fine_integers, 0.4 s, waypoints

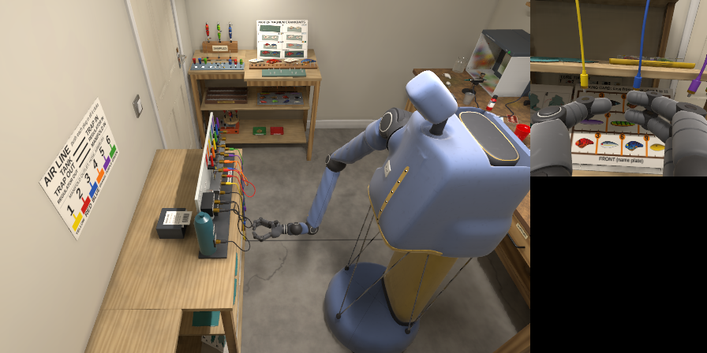R 716 -314 452, 100 1 -2, 1 -100 -1, 20, tips 0 -22 159, 15 21 160, -15 20 160. Base. Camera 656 935 2076, -1 -73 -69, -100 1 0
71648,-31402,45197,-22298,-42,-21955,1985,0,-2182,15887,1517,2066,16015,-1517,2041,15998,0,0,0

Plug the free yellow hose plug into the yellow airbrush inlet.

72690,-28416,46197,-22321,-28,-21964,2569,0,-2482,15887,1517,2366,16015,-1517,2341,15998,8,3,9
